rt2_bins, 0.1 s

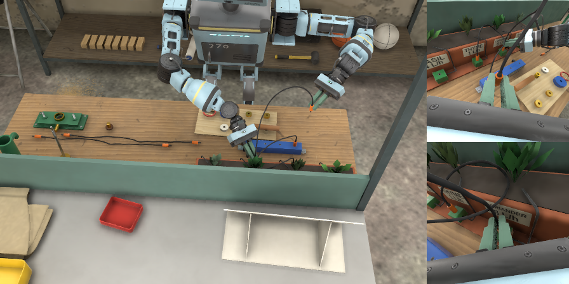R 699 133 79, 69 51 -51, 59 -81 0, 6. L 512 352 196, 63 -60 -49, -69 -72 -1, 12. Base. Camera 1728 70 1398, -64 -6 -77, -9 100 -1

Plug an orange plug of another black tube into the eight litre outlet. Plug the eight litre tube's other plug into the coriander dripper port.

0 128 128 134 130 125 128 255 128 128 128 128 128 128 254 128 128 128
